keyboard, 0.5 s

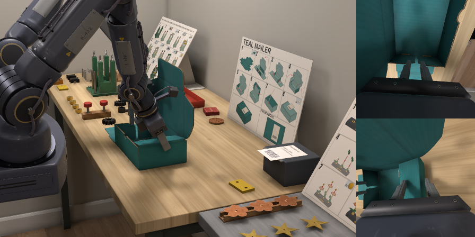R -45 562 1434, 32 86 40, 39 27 -88, 50. L -132 568 1631, 1 100 0, -92 1 -39, 24. Base. Camera 640, 0 33 95, 100 0 0

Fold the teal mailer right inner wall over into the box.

R> d2 f30 s2 k9 e1 l12 L> z4
